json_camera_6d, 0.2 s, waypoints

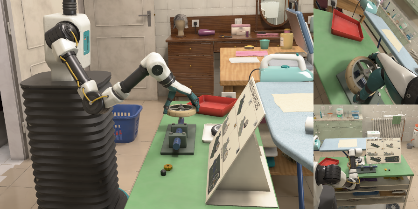R 99 23 1650, 4 96 28, 93 -14 34, 96, tips 17 -21 119, 21 114 120, 3 112 124, -13 107 121, -28 102 103. Base. Camera 588, -4 -96 -29
{"arm": {"position": [0.099, 0.023, 1.650], "rotation": [-0.366, -0.248, 0.897, 0.930, -0.144, 0.339], "gripper": 0.096, "thumb": [0.017, -0.021, 0.119], "index": [0.021, 0.114, 0.120], "middle": [0.003, 0.112, 0.124], "ring": [-0.013, 0.107, 0.121], "little": [-0.028, 0.102, 0.103]}, "base": [0.000, 0.000, 0.000]}

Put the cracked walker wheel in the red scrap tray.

{"arm": {"position": [0.097, -0.028, 1.635], "rotation": [-0.367, -0.254, 0.895, 0.929, -0.143, 0.340], "gripper": 0.096, "thumb": [0.010, -0.004, 0.123], "index": [0.020, 0.089, 0.127], "middle": [0.004, 0.095, 0.126], "ring": [-0.012, 0.103, 0.122], "little": [-0.028, 0.102, 0.104]}, "base": [0.000, 0.001, 0.001]}
